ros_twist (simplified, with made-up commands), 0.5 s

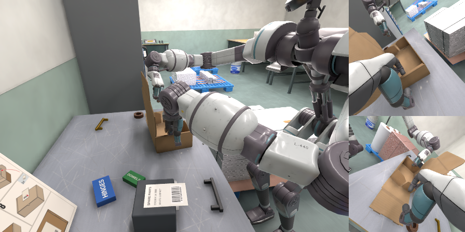R 648 -427 93, 19 10 -98, 7 99 11, 29, tips 24 24 133, 25 92 135, 9 54 93. L 676 -55 58, 3 8 -100, 7 99 8, 28, tips 24 -24 133, 25 -92 135, 8 -54 92. Base. Camera 892 564 496, -30 -84 -44, -94 34 -2

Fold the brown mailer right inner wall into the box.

right_twist: {linear: {x: -0.016, y: -0.052, z: -0.115}, angular: {x: 0.04, y: 0.27, z: 0.00}}
right_gripper: {position: 0.029}
right_thumb: {thumb_x: 0.000, thumb_y: 0.000, thumb_z: 0.000}
right_index: {index_x: 0.000, index_y: 0.000, index_z: 0.000}
right_middle: {middle_x: 0.000, middle_y: 0.000, middle_z: 0.000}
left_twist: {linear: {x: 0.000, y: 0.000, z: 0.000}, angular: {x: 0.00, y: 0.00, z: 0.00}}
left_gripper: {position: 0.030}
left_thumb: {thumb_x: 0.000, thumb_y: 0.000, thumb_z: 0.000}
left_index: {index_x: 0.000, index_y: 0.000, index_z: 0.000}
left_middle: {middle_x: 0.000, middle_y: 0.000, middle_z: 0.000}
cmd_vel: {linear: {x: 0.000, y: 0.000}, angular: {z: 0.000}}
